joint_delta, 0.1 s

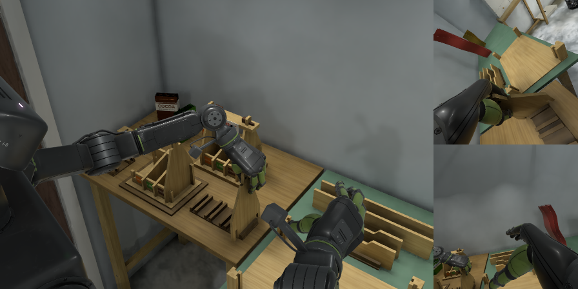R joints 24 58 1 129 -114 53 -117, 474 -210 445, 36 76 -55, 92 -18 35, 96, tips 15 -12 123, 21 106 124, 4 106 125, -13 107 122, -28 104 102. L joints 59 21 -43 54 74 -70 -64, 636 150 153, 17 4 -99, -26 97 0, 4, tips 15 -36 125, 24 -55 126, 6 -56 126, -10 -40 66, -22 -39 59. Torso joints 470. Base. Camera 5 -589 1027, 47 65 -60, 79 -61 -4

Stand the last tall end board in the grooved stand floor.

L500500500500500500500496t503473489i497512495m499510495r500500498l501500498 B500500500
